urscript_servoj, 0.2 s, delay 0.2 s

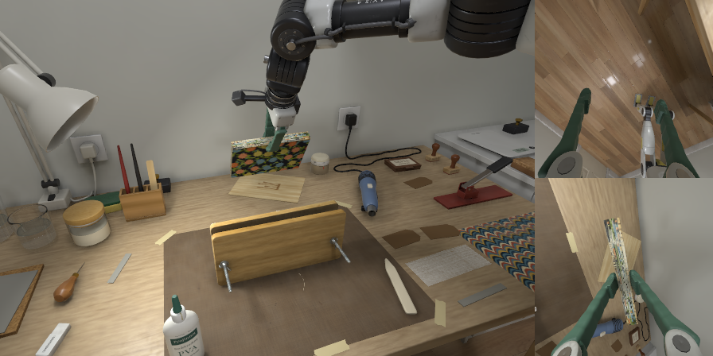R joints 136 27 -124 42 -64 0 63, 836 -556 204, 37 -39 -85, 59 -60 53, 21. L joints 2 138 38 109 -73 36 143, 521 401 330, 0 0 -100, 0 -100 0, 124. Torso joints 366. Camera 475 117 517, 43 -76 -49, -88 -48 -2
servoj([2.3745, 0.4770, -2.1654, 0.7386, -1.1254, -0.0058, 1.1081]) # right
rq_move(212) # right
servoj([0.0407, 2.4027, 0.6694, 1.8983, -1.2666, 0.6315, 2.4895]) # left
rq_move(0) # left
set_torso([0.366])

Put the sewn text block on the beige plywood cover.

servoj([2.2058, 0.4644, -2.1349, 0.5465, -0.9046, -0.1495, 1.0056]) # right
rq_move(255) # right
servoj([0.0420, 2.4007, 0.6680, 1.9003, -1.2667, 0.6311, 2.4890]) # left
